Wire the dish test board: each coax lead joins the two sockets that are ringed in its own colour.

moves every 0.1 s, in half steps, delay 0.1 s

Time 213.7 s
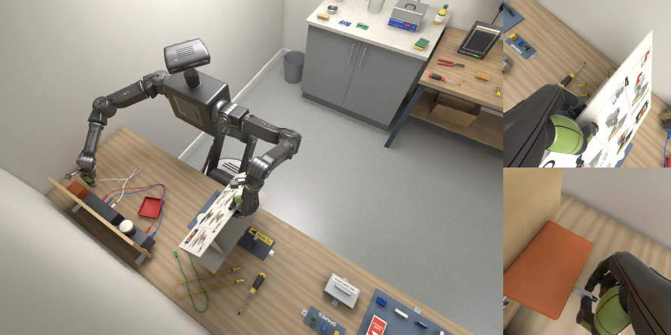C559 R269826429507593465418526552001t517534606i518556608m507545562r490544555l478542550e303754505 L473740356432571518469450581000t522454621i523441624m506448622r490457556l478458551e529733425

R493496489t503521487i505477481
R493496489t505523484i507475477
Rt506526482i507473473
Rt507528479i508471469
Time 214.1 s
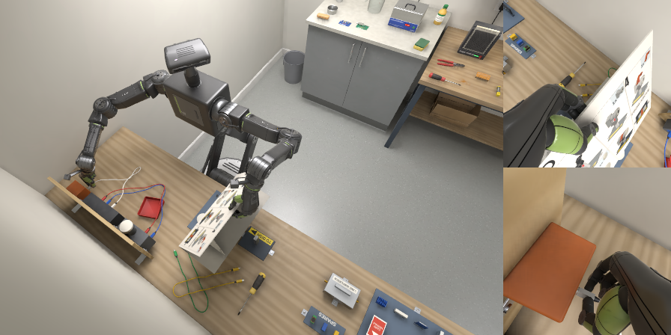C559 R269826428507593465418526552001t515535605i519556609m507545562r490543555l478542550e303754504 L473740356432571518469450581000t522454621i523441624m506448622r490457556l478458551e529733425

R497494496
Rt507527481
Rt507526482
hold
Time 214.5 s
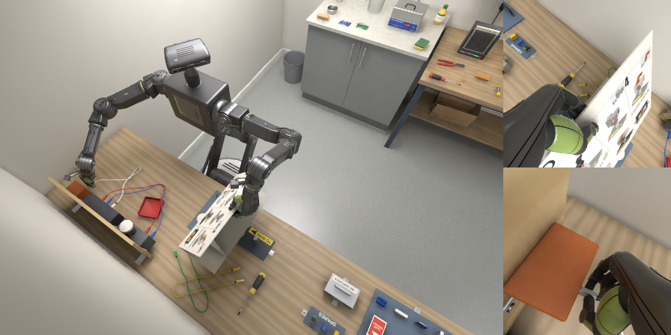C559 R269826427507593465418526552000t515537604i518558609m507545563r490543555l478542550e304754503 L473740356432571518469450581000t522454621i523441624m506448622r490457556l478458551e529733425

hold
R501496506
R508496519
R518498533
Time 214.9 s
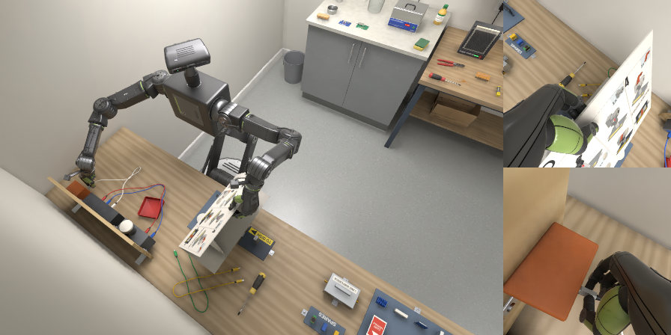C559 R269826427507593465418526552000t515538604i518559609m507545563r490543555l478542550e303754504 L473740356432571518469450581000t522454621i523441624m506448622r490457556l478458551e529733425

R523498541t506522486i508470471r499501500
R525496543t505518490i507473475m500501498r499501499l500501499
R525498541t504514493i506475479r500501498
R517500528t502511495i505479484m500501498r500501498e493492521
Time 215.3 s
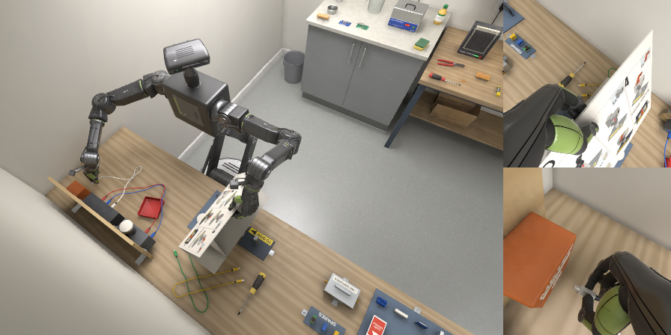C559 R273825434507593464418526551000t517537605i518558609m507545562r490544555l477542550e300753512 L473740356432571518469450581000t522454621i523441624m506448622r490457556l478458551e529734425

R506500513t501511494i504483487r500500499
Rt501513493i504485488m500499501r500500501l501500501
hold
hold
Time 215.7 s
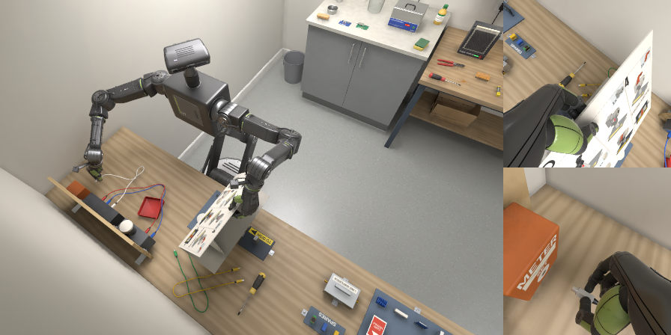C559 R276826438507593465418526551002t518534607i519555608m507546560r490544554l477543550e299752515 L473740356432571518469450581000t522454621i523441624m506448622r490457556l478458551e529733425

hold
hold
R525504509503488504500
R552512517505476511500
R578520524506468517500
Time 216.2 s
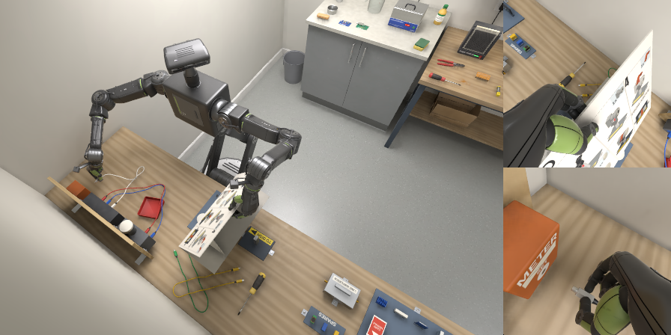C559 R278826438507594466416524549002t518534607i519555607m507545561r490544555l478543550e299752516 L472740356432571518469450581000t522454621i523441624m506448622r490457556l478458551e529733425

R595524528507460521500
R603526529505456521500e502512500
R599528529503456521500e503510494
R574536521502468516500
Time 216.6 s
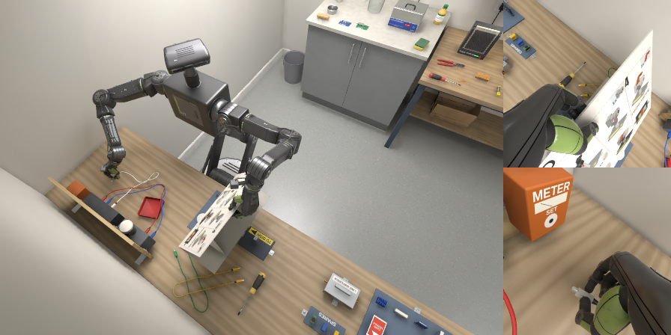C559 R297831443502596472403509524002t518533607i519555607m507545561r490544555l478543550e299754519 L473740356432571518469450581000t522454621i523441624m506448622r490457556l478458551e529733425

R545544514501482510500
R519544508499490504500
R503536504500496500500
R499520504
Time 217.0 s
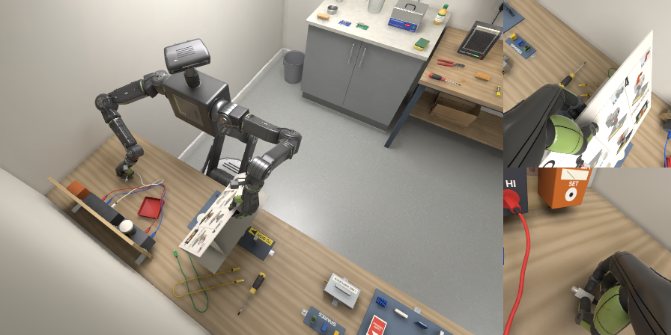C559 R308840446498596472400500507002t518533607i519555607m507545561r490544555l478543550e300759516 L473740356432571518469450581000t522454621i523441624m506448622r490457556l478458551e529733425

hold
Rt501516491i504484488m500500501l501499501
Rt501519488i504481485
Rt501516491i504484488
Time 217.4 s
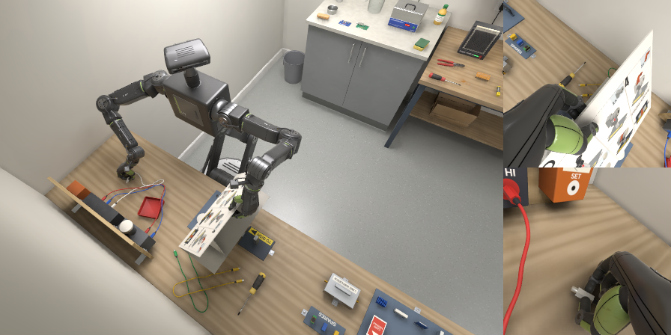C559 R308842446498596473400500507002t518534607i519555607m507545562r490544555l478542550e300760516 L473740356432571518469450581000t522454621i523441624m506448622r490457556l478458551e529733425

Rt500506498i501494497l500501500
Rt500499500i500501500m500500499
Rt500496500i500503500
Rt500494501i499505500
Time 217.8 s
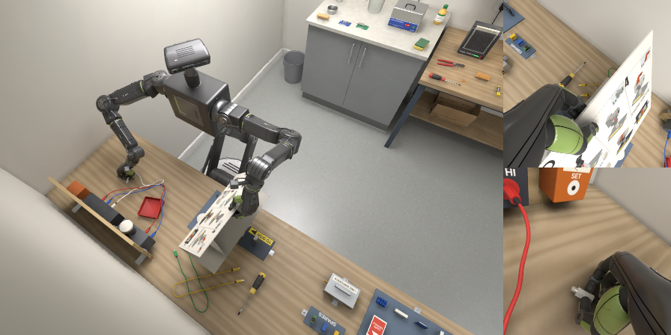C559 R308842446498596473400500507002t518533607i519556608m507545562r490544555l478543551e300760516 L473740356432571518469450581000t522454621i523441624m506448622r490457556l478458551e529733425

Rt499490500i498512500m500499505r500498503l500498503
Rt499495500r500497506l501497505
Rt499498499i499505500m500499506r500496505l500498503
Rt500502499m500500506r500499505l501499504
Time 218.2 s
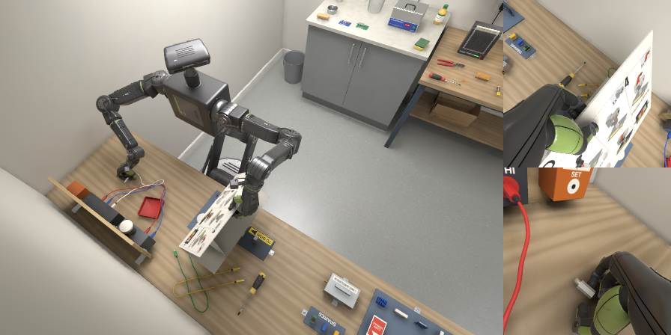C559 R308843447498596473400500507016t518524607i517567607m507544565r490542558l478541553e301761516 L472740356432571518469450581000t522454621i523441624m506448622r490457556l478458551e529733425

Rm500500506r500500504l501499504
Rm500500505l501499504
Rr500500502l500500502
R499494504r500500502l500500501
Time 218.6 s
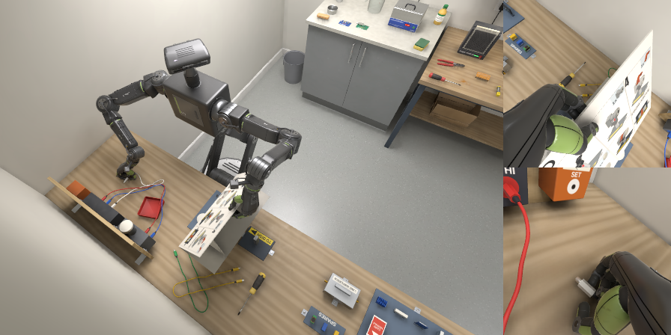C559 R308843447498596473400500507014t518526606i517567608m507544573r490540564l479539558e301761516 L473740356432571518469450581000t522454621i523441624m506448622r490457556l478458551e529733425

R500470512494500501500
R501448524490500501500
R502450545482500502500e484476562
R505464559474500501500e488484577
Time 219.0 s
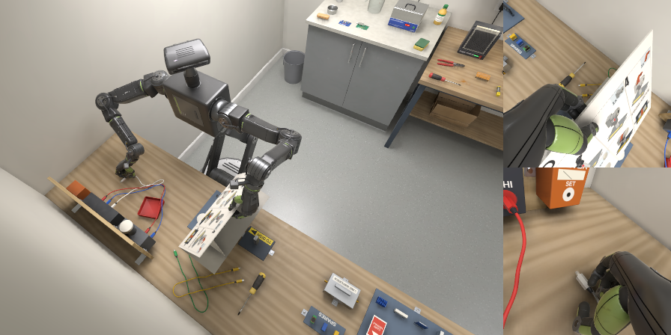C559 R308837449498595469400500507014t518526606i517567608m507544574r490540566l479539559e299758520 L473740355432571518469450581000t522454621i523441624m506448622r490457556l478458551e529733425

R503480541482500500500
R500492516
hold
hold
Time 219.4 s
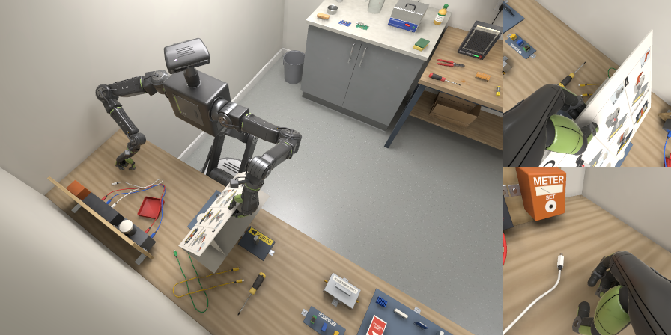C559 R309832456497591458400500507014t518526606i517567608m507544574r490540566l479539559e298756531 L473739356432571518469450581000t522454621i523441624m506448622r490457556l478458551e529733425

hold
hold
hold
hold
